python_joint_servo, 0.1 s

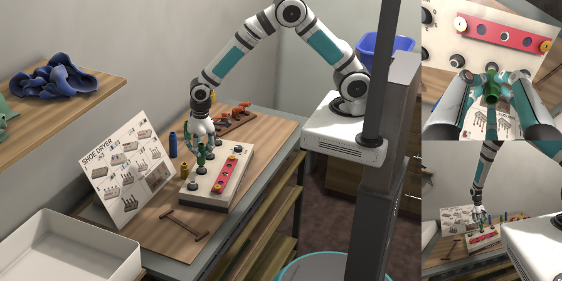R joints -30 36 104 0 40 -29, 519 261 161, 0 -1 -100, 51 86 -1, 26, tips 0 -21 147, 20 -7 146, 12 17 146, -13 17 146, -20 -7 146. Torso joints 788. Base. Camera -365 1903 1370, 39 -75 -53, -89 -46 0
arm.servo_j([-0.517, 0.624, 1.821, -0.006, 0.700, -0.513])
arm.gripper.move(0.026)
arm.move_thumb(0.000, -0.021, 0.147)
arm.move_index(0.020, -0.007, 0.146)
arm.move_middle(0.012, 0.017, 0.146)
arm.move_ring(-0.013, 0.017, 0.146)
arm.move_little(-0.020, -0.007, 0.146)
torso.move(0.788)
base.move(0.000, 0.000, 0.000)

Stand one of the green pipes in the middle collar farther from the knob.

arm.servo_j([-0.517, 0.633, 1.819, -0.002, 0.692, -0.516])
arm.gripper.move(0.011)
arm.move_thumb(0.000, -0.012, 0.143)
arm.move_index(0.010, -0.003, 0.141)
arm.move_middle(0.005, 0.006, 0.140)
arm.move_ring(-0.006, 0.008, 0.140)
arm.move_little(-0.010, -0.004, 0.141)
